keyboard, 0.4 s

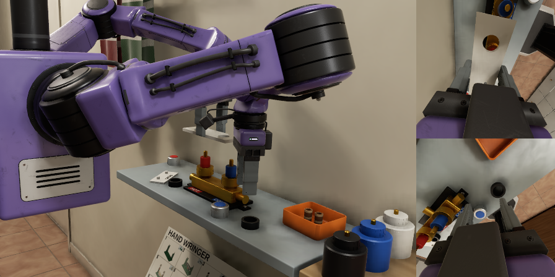R 89 265 804, 0 100 0, 10 0 -100, 55. L 13 189 1001, 0 100 0, -79 0 -62, 55. Base. Camera 347, 1 21 98, 100 -3 0

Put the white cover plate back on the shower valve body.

R> d6 f34 s22 q14 L> d13 f37 s38 x10
